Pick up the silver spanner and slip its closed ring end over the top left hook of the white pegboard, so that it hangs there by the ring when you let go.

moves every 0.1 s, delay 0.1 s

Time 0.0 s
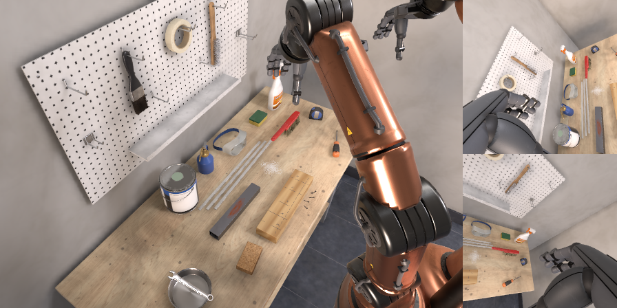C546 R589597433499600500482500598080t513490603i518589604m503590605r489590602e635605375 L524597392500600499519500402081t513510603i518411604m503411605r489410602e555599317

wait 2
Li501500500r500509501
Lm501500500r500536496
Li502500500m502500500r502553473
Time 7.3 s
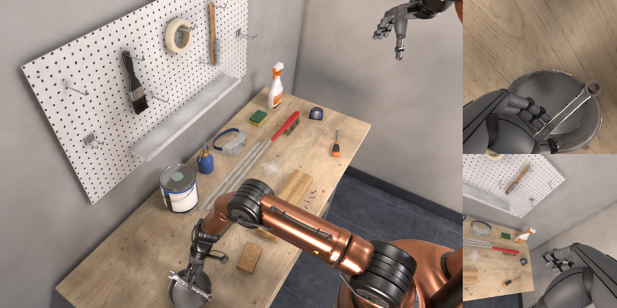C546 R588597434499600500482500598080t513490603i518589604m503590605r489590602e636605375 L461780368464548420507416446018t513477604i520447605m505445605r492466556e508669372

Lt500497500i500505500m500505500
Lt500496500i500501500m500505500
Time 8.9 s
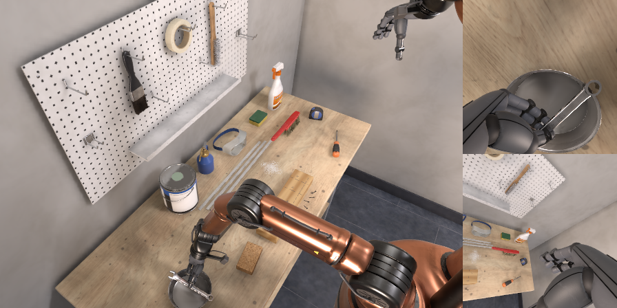C546 R588597433499600500482500598080t513490603i518589604m503590605r489590602e636605375 L461780368464548420507416447000t513465604i519451605m505453605r492466552e508669372

L502493499
L502492499t501485493m499510495r500499498
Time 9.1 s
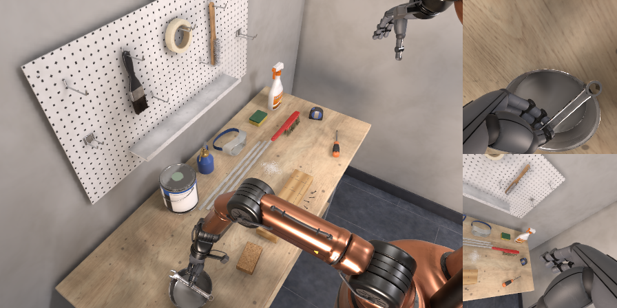C546 R588597434499600500482500598080t513490603i518589604m503590605r489590602e636605375 L461779368464548420507416446000t513464603i519451605m505452605r492466550e508668372

L502490499
R501499499 L502487499
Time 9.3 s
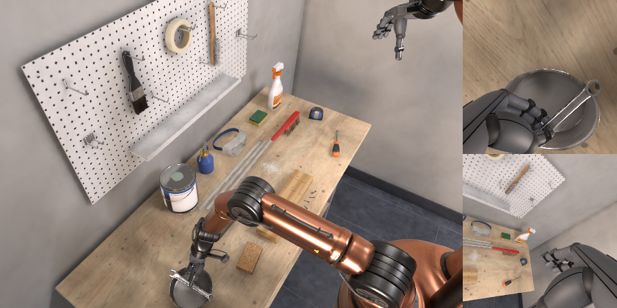C546 R588597434499600500482500598080t513490603i518589604m503590605r489590602e636605375 L462778368463548420507416446000t513464603i519451605m505452605r492466550e509666372

L502481499r500499498
L501476499
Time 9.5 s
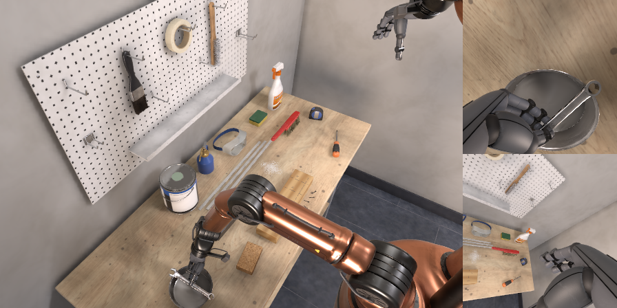C546 R588597434499600500482500598080t513490603i518589604m503590605r489590602e635605375 L462775368463548420507416446000t513464603i519451605m504452605r492465549e509664372

L501477499e500481492
L502483500
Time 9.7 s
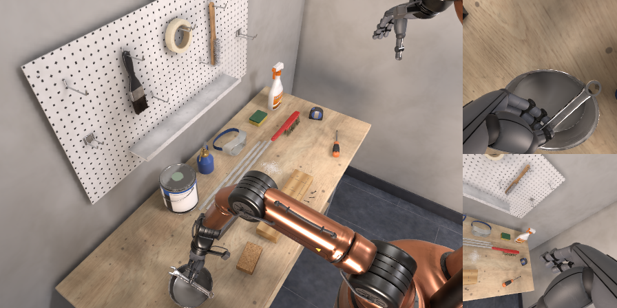C546 R588597434499600500482500598080t513490603i518589604m503590605r489590602e635605375 L462771368463548420507416446000t513464603i519451605m504452605r492464547e509659371

L501491500
hold
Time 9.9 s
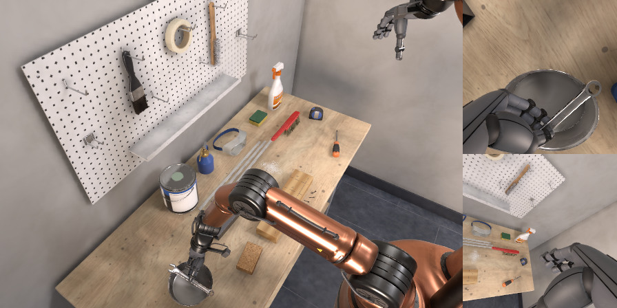C546 R588597433499600500482500598080t513490603i518589604m503590605r489590602e635606376 L463767368463548420507416446000t513464603i519451605m504452605r492464547e509656370

L500498500
hold
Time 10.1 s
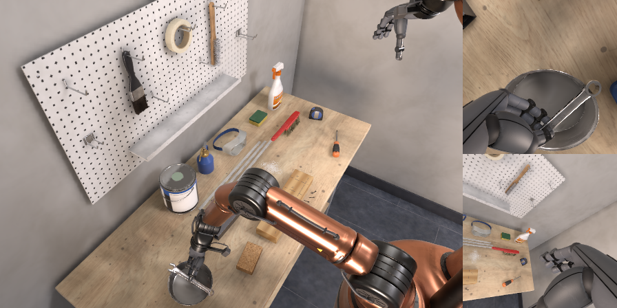C546 R588597433499600500482500598080t513490603i518589604m503590605r489590602e635606376 L462766368464548420507416446000t513464603i520451605m504452605r492464547e509656370

hold
hold
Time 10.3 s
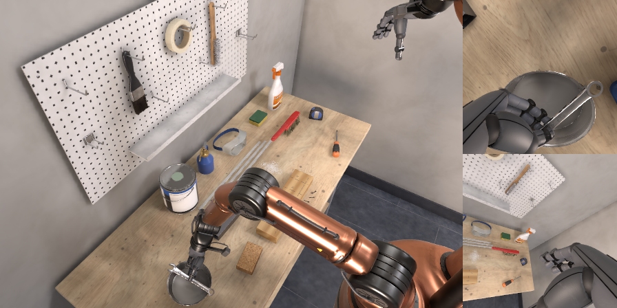C546 R588597434499600500482500598080t513490603i518589604m503590605r489590602e635606376 L462766368464548420507416447000t513464603i519451605m504453605r492464547e509655369

hold
hold
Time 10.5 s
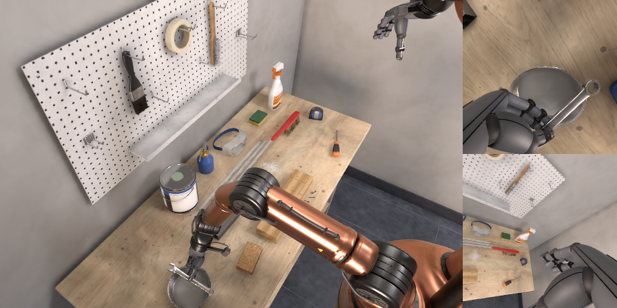C546 R589597433499600500482500598080t513490603i518589604m503590605r489590602e635606376 L463766368464548420507416446000t513464603i519451605m504453605r492464547e509655369

Lt501486494r500499500
hold
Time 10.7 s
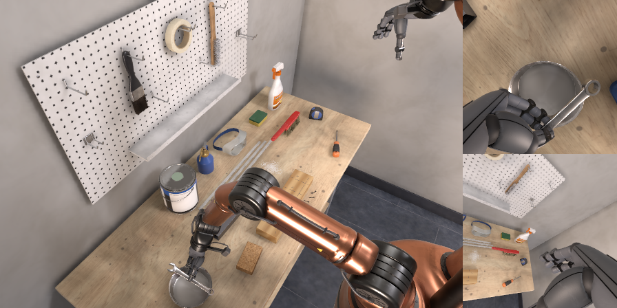C546 R588597434499600500482500598080t513490603i518589604m503590605r489590602e635606376 L462766368464548420507416446000t513464603i519451605m504453605r492464547e509655369

hold
hold
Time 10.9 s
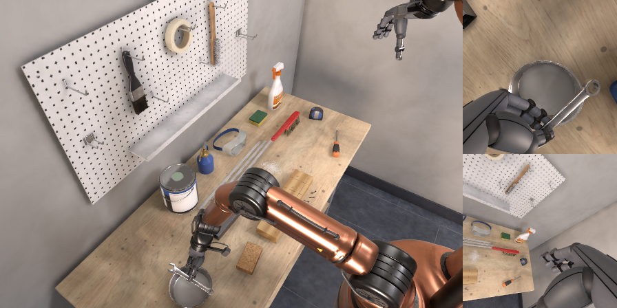C546 R588597434499600500482500598080t513490603i518589604m503590605r489590602e635606376 L462766368464548420507416446000t513464603i519451605m504453605r492464547e509655370

hold
R501499500e502497499 L500499500
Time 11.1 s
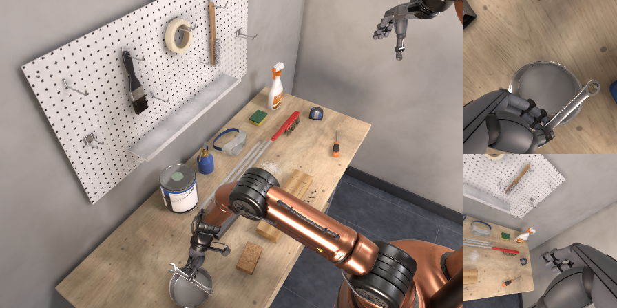C546 R588597433499600500482500598080t513490603i518589604m503590605r489590602e635606376 L463766368464548420507416446000t513464603i519451605m504453605r492463547e509655370

R501493500e502492499 L500493500e500493500
R500485499e501485500 L501485500e500486500
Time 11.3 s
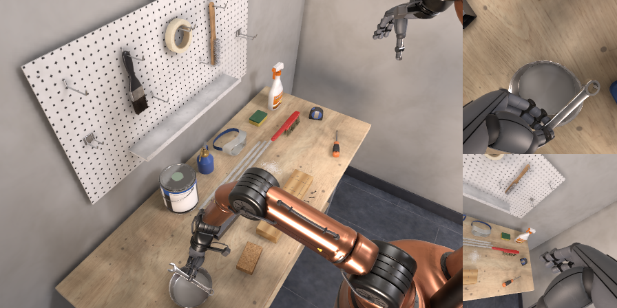C546 R588597434499600500482500598080t513490603i518589604m503590605r489590602e635605375 L462766368464548420507416446000t513464603i519451605m504453605r492463547e509655370

R500482499e501481500 L501481500e500481500
R501484500e501483500 L500484499e500484500
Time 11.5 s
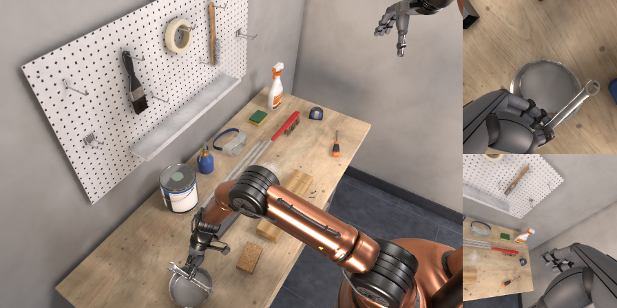C546 R588594433499600500482500598080t513490603i518589604m503590605r489590602e635603375 L463763368464548420507416446000t513464603i519451605m504453605r492463547e509652369

R500490500e500490500 L500491499e500491500
Re500497500
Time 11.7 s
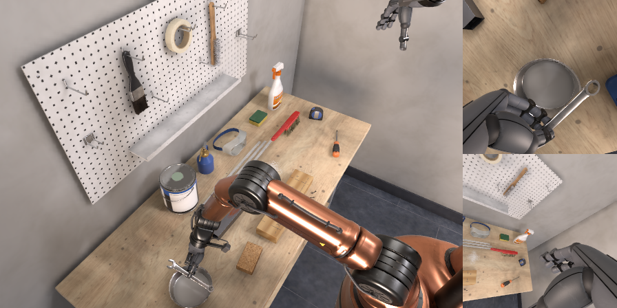C546 R589590433499600500482500598080t513490603i518589604m503590605r489590602e635599375 L463759368464548420507416446000t513464603i519451605m504453605r492463547e509649370

Lt500486494i499509496
hold
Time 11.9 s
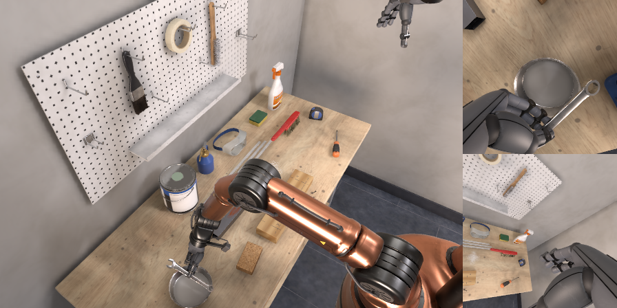C546 R588590434499600500482500598080t513490603i518589604m503590605r489590602e636598375 L463759368464548420507416446000t513464603i519451605m504453605r492463547e509648370

hold
L499493502502496501500
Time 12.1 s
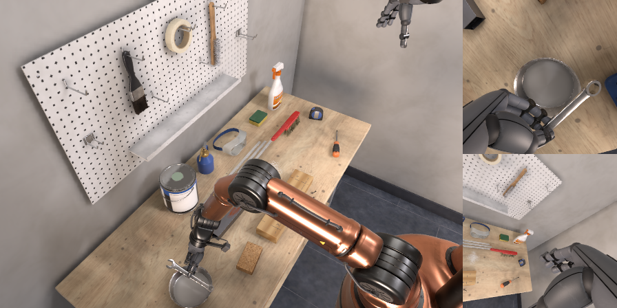C546 R588590434499600500482500598080t513490603i518589604m503590605r489590602e635598375 L462759368464548420507416446000t512465604i520452604m504453605r492463547e509648370

L498486504505491503500
L496478506508485504500i498507498
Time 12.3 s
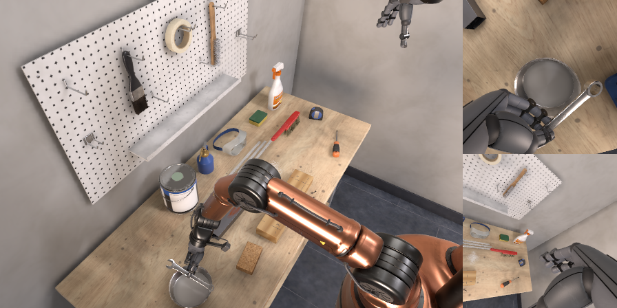C546 R588590434499600500482500598080t513490603i518589604m503590605r489590602e635598375 L462758368465548420509416446000t512465604i520453604m504453605r492463547e509647369

L495472508510481505500
L494467509512478506500
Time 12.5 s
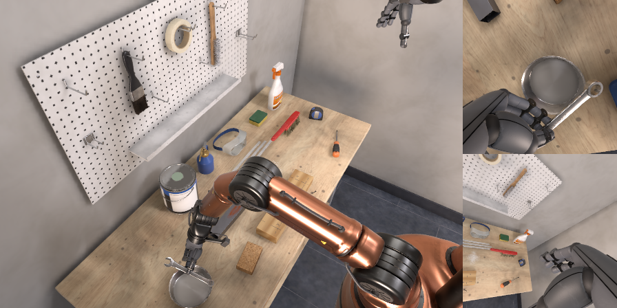C546 R588590434499600500482500598080t513490603i518589604m503590605r489590602e635598375 L462754369472552419517420442000t512465604i520452604m504453605r492463547e510644368

L494465510512477505500
L493464510513476505500
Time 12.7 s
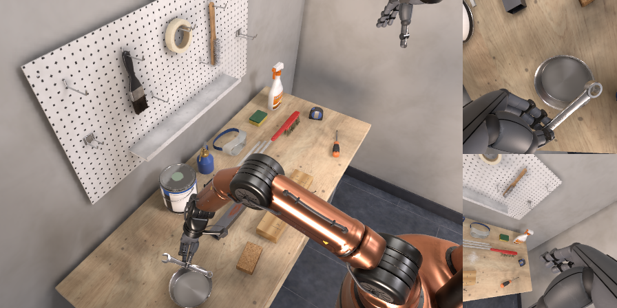C546 R588590434499600500482500598080t513490603i518589604m503590605r489590602e635598375 L461747371482558420530426440000t512465604i519452605m504453605r492463547e511639366

L492464510513476505500
L492464510514476505500
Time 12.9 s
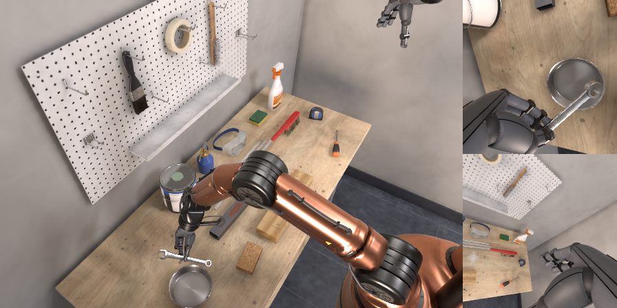C546 R588590434499600500482500598080t513490603i518589604m503590605r489590602e635598375 L460740374494565424543433439000t512465604i519452605m504453605r492463547e511634363

L492464510514476504500
L492463510514477504500
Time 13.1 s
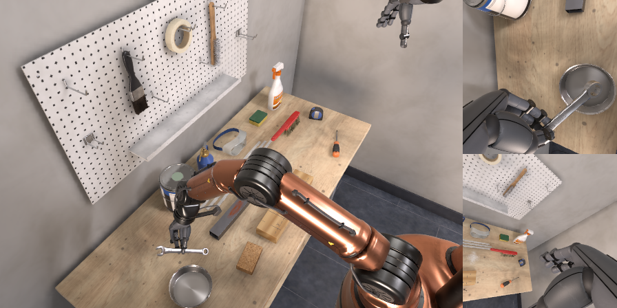C546 R588590434499600500482500598080t513490603i518589604m503590605r489590602e635598375 L458732376505572431556441442000t512465604i519452605m504453605r492463547e513630360

L492464510514477503500
L492464510515477503500
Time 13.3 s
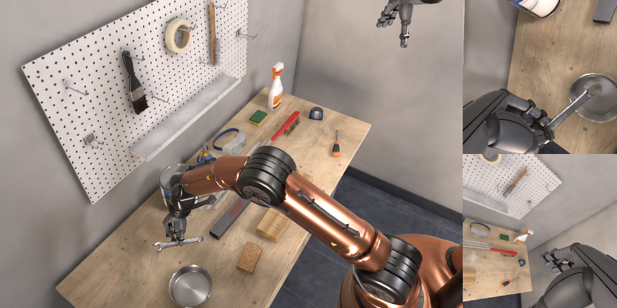C546 R588590434499600500482500598080t513490603i518589604m503590605r489590602e635598375 L457725379514580441568449447000t512465604i519452605m504453605r492463547e514625357

L491463510515477502500
L491463510516477502500
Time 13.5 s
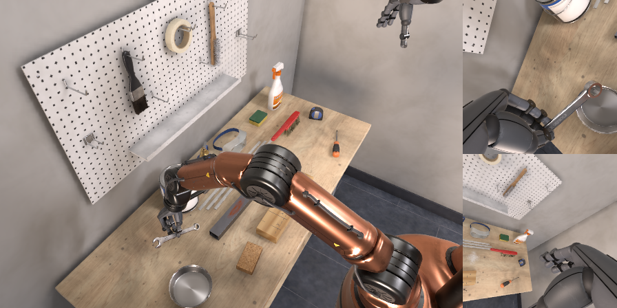C546 R588590434499600500482500598080t513490603i518589604m503590605r489590602e635598375 L455717382521586453577456455000t512465604i519452605m504453605r492463547e516622355

L492463510516477502500
L492463510516478501500
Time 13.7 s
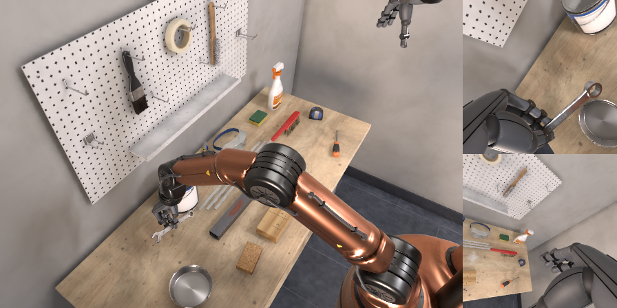C546 R588590434499600500482500598080t513490603i518589604m503590605r489590602e635598375 L453710384527591468585462464000t512465604i519452605m504453605r492463547e517619352

L491463510517478500500
L490464511518478500500
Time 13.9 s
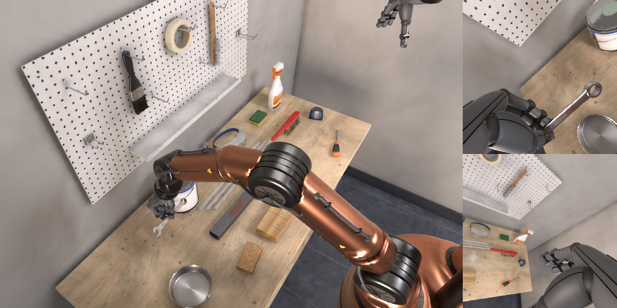C546 R588590434499600500482500598080t513490603i518589604m503590605r489590602e635598375 L452702387530594484591466475000t512465604i519452605m504453605r492463547e519616350

L490464511518479499500
L490463511518480499500
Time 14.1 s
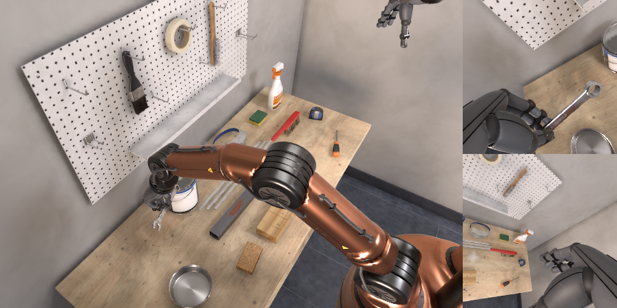C546 R588590434499600500482500598080t513490603i518589604m503590605r489590602e635598375 L449694390532595502594469486000t512465604i519452605m504453605r492463547e520614348

L490463511518479498500
L490463512519480497500
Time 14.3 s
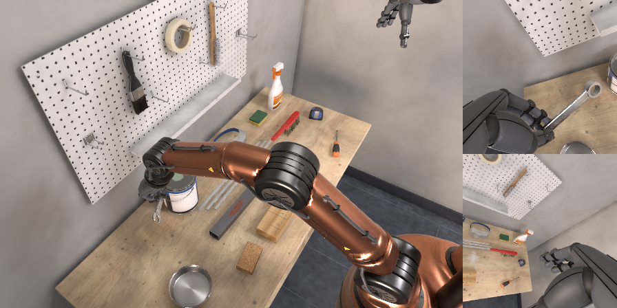C546 R588590434499600500482500598080t513490603i518589604m503590605r489590602e635598375 L447686393531593519595469496000t512465604i519452605m504453605r492463547e521612346

L490464512520481497500
L489463513520481497500
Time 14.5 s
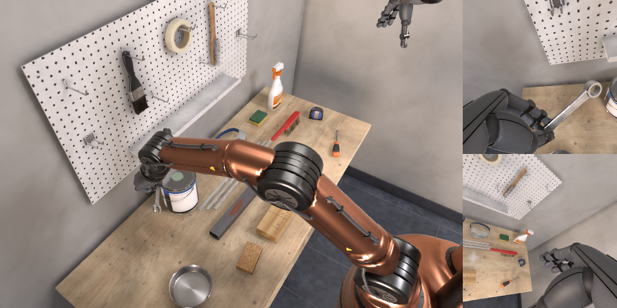C546 R588590434499600500482500598080t513490603i518589604m503590605r489590602e635598375 L445678396529589536594467506000t512465604i519452605m504453605r492463547e522611345

L489463514520482496500
L489463514521482495500
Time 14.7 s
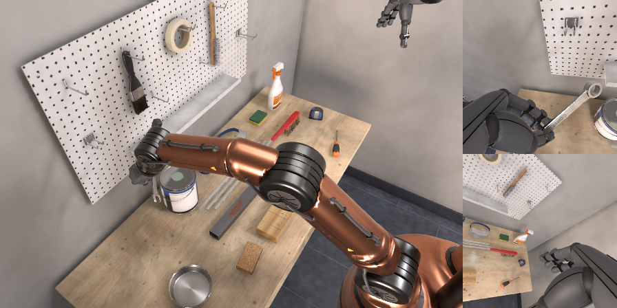C546 R588590434499600500482500598080t513490603i518589604m503590605r489590602e635598375 L442670400524581553592463514000t512465604i519452605m504453605r492463547e523610344

L489463514522483495500
L488463515522484495500
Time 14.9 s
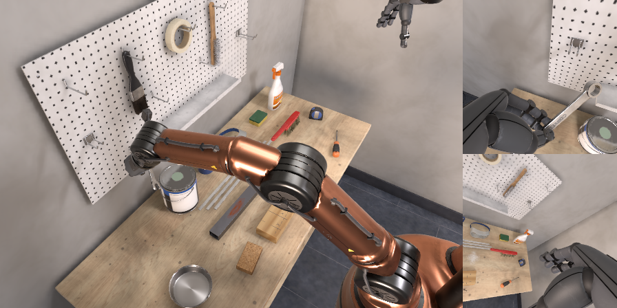C546 R588590434499600500482500598080t513490603i518589604m503590605r489590602e635598375 L440662403519571568588457520000t512465604i519452605m504453605r492463547e523610343

L487463515522485494500t499486494i499508496
L487464516523486493500
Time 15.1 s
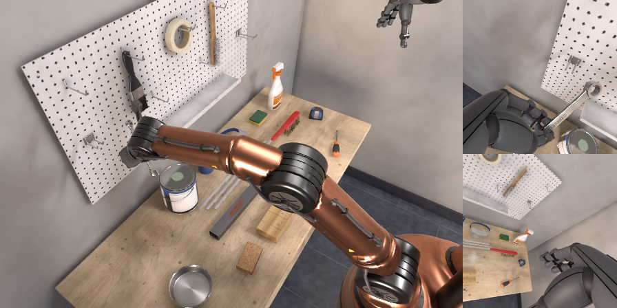C546 R588590434499600500482500598080t513490603i518589604m503590605r489590602e635598375 L437654407512558580583450523000t512465604i519452605m504453605r492463547e523610343

L487464517523487493500
L488466516522489494500
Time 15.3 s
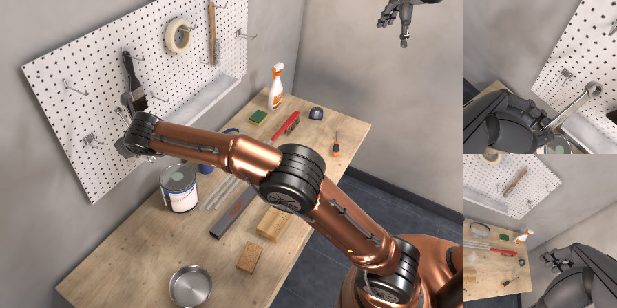C546 R588590434499600500482500598080t513490603i518589604m503590605r489590602e635598375 L434646411506543590578442523000t511465604i519453604m504453605r492463547e522611343

L489470514519491495500
L491478510515493496500
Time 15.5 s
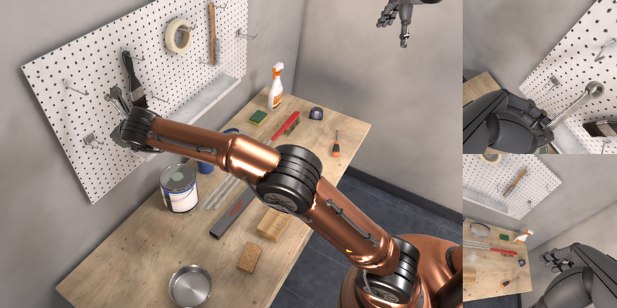C546 R588590434499600500482500598080t513490603i518589604m503590605r489590602e635598375 L431638415500528596573435519000t511465604i519453604m504453605r492463547e521612344

L495485507510496497500
L498492503505498498500
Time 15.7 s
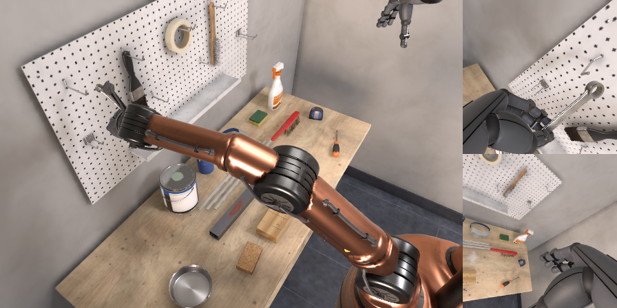C546 R588590434499600500482500598080t513490603i518589604m503590605r489590602e635598375 L428632418495517598570430515000t511465604i519453604m504453605r492463547e520613345

hold
L500499500
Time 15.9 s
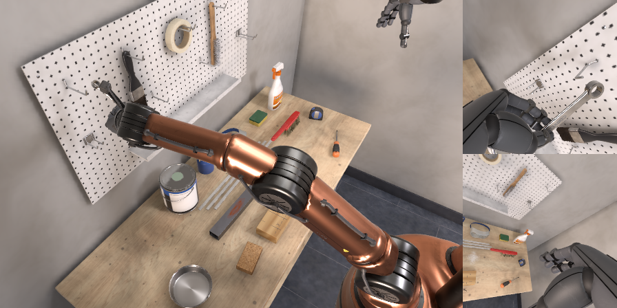C546 R588590434499600500482500598080t513490603i518589604m503590605r489590602e635598375 L428631418494513599568428514000t511465604i519453604m504453605r492463547e520614345

Lt501485494i499506498
hold
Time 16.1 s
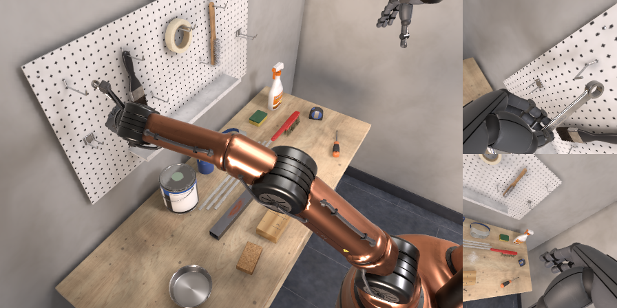C546 R588590434499600500482500598080t513490603i518589604m503590605r489590602e635598375 L428630418494513599568428514000t511465604i519453604m504453605r492463547e520614345

L500500500
L497502503502499498500
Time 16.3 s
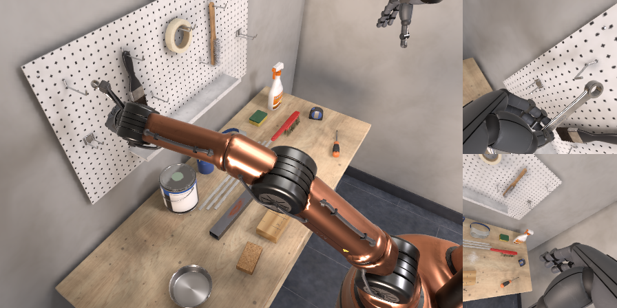C546 R588590434499600500482500598080t513490603i518589604m503590605r489590602e635598375 L428630419494513599568428514000t511465604i519453604m504453605r492463547e520614345

L493504506504498496500
L489507509504497494500
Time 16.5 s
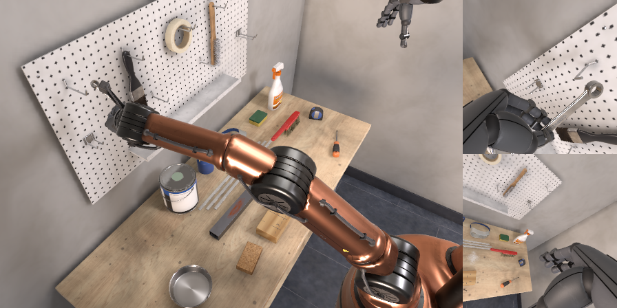C546 R588590433499600500482500598080t513490603i518589604m503590605r489590602e635598375 L427631419493512599567427513000t511465604i519453604m504453605r492463547e519614345

L488507510505497493500
L490506510505497494500
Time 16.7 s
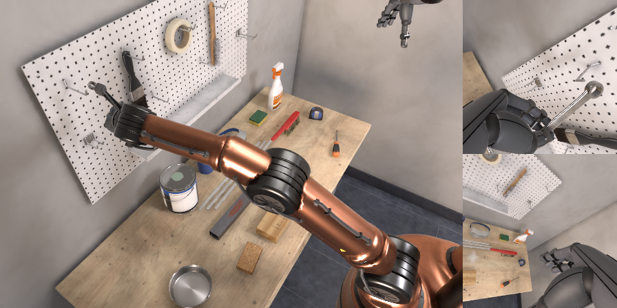C546 R588590433499600500482500598080t513490603i518589604m503590605r489590602e635598375 L425632421491509599564424512000t511465604i519453604m504453605r492463547e517618348

L492504507504497495500
L496502503
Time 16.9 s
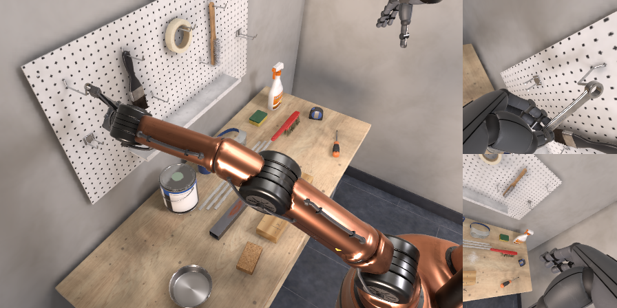C546 R588590434499600500482500598080t513490603i518589604m503590605r489590602e635598375 L422634423490506599560421511000t511465604i519453604m504453605r492463547e514622350

hold
hold
